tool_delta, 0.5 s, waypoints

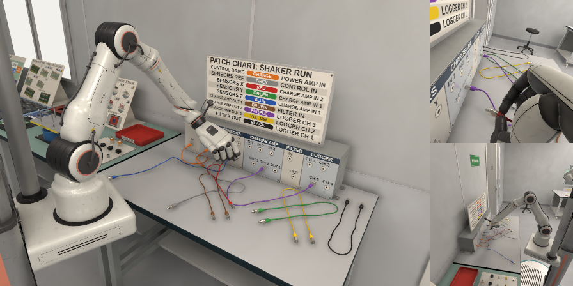R 81 609 1184, 34 91 21, 67 -8 -74, 0, tips 24 53 154, 26 81 156, 9 64 89, -14 61 80, -31 59 72. Base. Camera 705, 1 41 91, 100 -3 0

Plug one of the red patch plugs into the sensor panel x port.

R508425478513499481500t502516492i503484491m500500500r500501500l501499501 B500500500
